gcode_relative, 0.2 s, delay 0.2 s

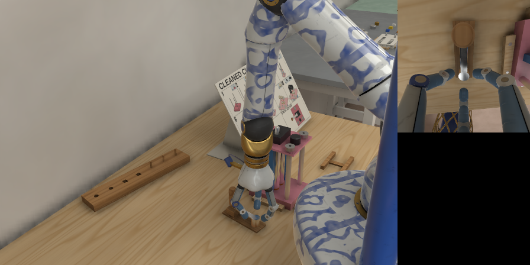R 359 150 49, -1 1 -100, -9 -100 0, 39, tips 0 -27 147, 24 13 146, -24 14 146. Base. Camera -447 560 785, 83 -28 -48, -34 -94 -5

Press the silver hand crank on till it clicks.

G91 G1 X0.3 Y0.4 Z-6.1 A0.0 B0.0 C0.0 S38.7
